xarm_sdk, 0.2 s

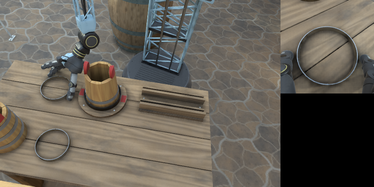R 742 -322 780, 64 -30 -71, -41 -91 2, 152, tips 0 -93 176, 30 124 157, 0 91 179, -30 126 156. Base. Camera 1201 246 1630, -56 -18 -81, -39 92 7
arm.set_servo_cartesian([742.4, -321.7, 780.1, 178.5, -45.1, -23.1])
arm.set_gripper_position(850)
arm.move_thumb(0.0, -92.7, 176.0)
arm.move_index(30.3, 124.4, 157.2)
arm.move_middle(0.0, 90.6, 178.5)
arm.move_ring(-30.3, 125.7, 156.0)
base.move(0.0, 0.0, 0.0)

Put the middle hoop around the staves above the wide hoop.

arm.set_servo_cartesian([742.5, -321.6, 779.4, 179.2, -45.2, -23.7])
arm.set_gripper_position(830)
arm.move_thumb(0.0, -86.1, 176.0)
arm.move_index(30.3, 124.6, 156.9)
arm.move_middle(0.0, 83.9, 178.6)
arm.move_ring(-30.3, 124.4, 157.7)
base.move(-0.2, 0.0, 0.0)
